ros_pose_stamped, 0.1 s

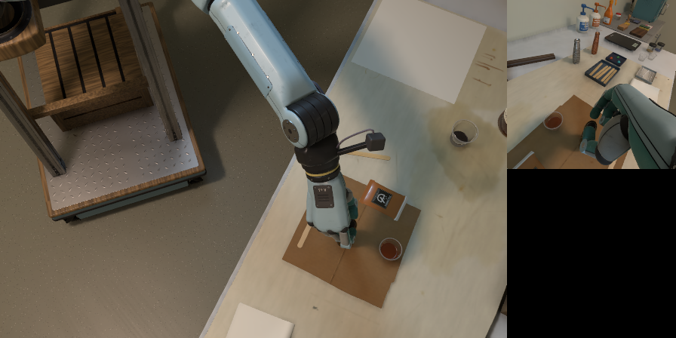R 892 494 113, 21 41 -89, 89 -45 0, 6, tips 18 31 106, 18 62 108, 6 43 74, -10 40 66, -22 39 60. Camera 1094 252 1098, -35 10 -93, 31 95 -2
pose: {position: {x: 0.8918, y: 0.4944, z: 0.1129}, orientation: {x: -0.828, y: -0.510, z: -0.200, w: 0.122}}
gripper: {position: 0.0059}
thumb: {thumb_x: 0.0176, thumb_y: 0.0314, thumb_z: 0.1064}
index: {index_x: 0.0180, index_y: 0.0616, index_z: 0.1083}
middle: {middle_x: 0.0061, middle_y: 0.0429, middle_z: 0.0741}
ring: {ring_x: -0.0097, ring_y: 0.0400, ring_z: 0.0657}
little: {little_x: -0.0217, little_y: 0.0394, little_z: 0.0596}

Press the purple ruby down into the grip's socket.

pose: {position: {x: 0.8914, y: 0.4942, z: 0.1159}, orientation: {x: -0.828, y: -0.510, z: -0.200, w: 0.122}}
gripper: {position: 0.0010}
thumb: {thumb_x: 0.0177, thumb_y: 0.0335, thumb_z: 0.1063}
index: {index_x: 0.0190, index_y: 0.0557, index_z: 0.1083}
middle: {middle_x: 0.0061, middle_y: 0.0432, middle_z: 0.0747}
ring: {ring_x: -0.0098, ring_y: 0.0402, ring_z: 0.0654}
little: {little_x: -0.0211, little_y: 0.0394, little_z: 0.0591}
